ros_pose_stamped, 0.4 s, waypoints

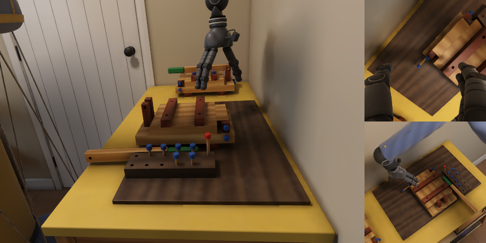R 869 -150 169, -1 -12 -99, -90 -42 6, 152, tips 0 -92 177, 15 90 178, -15 90 178. Base. Camera 605 -980 394, 12 91 -40, 98 -17 -8
pose: {position: {x: 0.8692, y: -0.1504, z: 0.1691}, orientation: {x: 0.843, y: -0.534, z: 0.031, w: 0.054}}
gripper: {position: 0.1523}
thumb: {thumb_x: 0.0000, thumb_y: -0.0919, thumb_z: 0.1771}
index: {index_x: 0.0152, index_y: 0.0903, index_z: 0.1783}
middle: {middle_x: -0.0152, middle_y: 0.0905, middle_z: 0.1780}
base: {forward: 0.0000, left: 0.0000, turn_left: 0.000}

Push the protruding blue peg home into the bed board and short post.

pose: {position: {x: 0.8622, y: -0.1678, z: 0.1653}, orientation: {x: 0.904, y: -0.419, z: 0.006, w: 0.078}}
thumb: {thumb_x: 0.0000, thumb_y: -0.0918, thumb_z: 0.1771}
index: {index_x: 0.0152, index_y: 0.0902, index_z: 0.1784}
middle: {middle_x: -0.0152, middle_y: 0.0907, middle_z: 0.1782}
